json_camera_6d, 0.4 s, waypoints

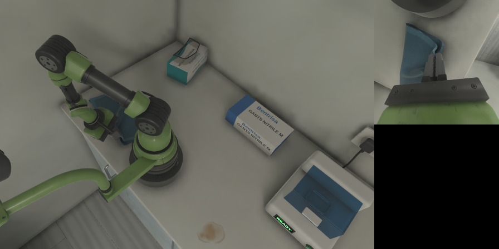R -252 33 881, 35 45 82, -43 85 -29, 2. Camera 809, 6 -55 -83
{"arm": {"position": [-0.252, 0.033, 0.881], "rotation": [0.831, 0.257, -0.493, -0.433, 0.855, -0.285], "gripper": 0.002}}

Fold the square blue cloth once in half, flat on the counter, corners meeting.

{"arm": {"position": [-0.222, 0.008, 0.873], "rotation": [0.864, 0.152, -0.481, -0.258, 0.952, -0.163], "gripper": 0.000}}
